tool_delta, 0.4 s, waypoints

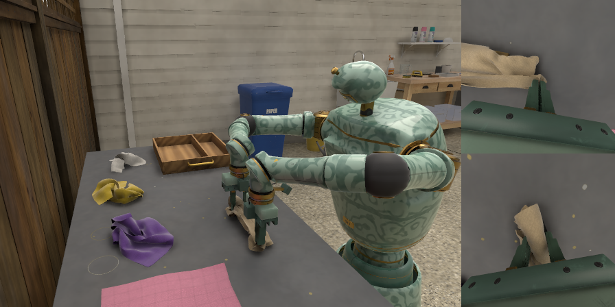R 28 533 971, -1 100 -1, 96 1 29, 30. L 80 521 768, 0 100 0, 32 0 -95, 2. Base. Camera 563, 0 33 94, 100 0 0

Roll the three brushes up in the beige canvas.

R511499500500500500492 L500501500500500500501 B500500500
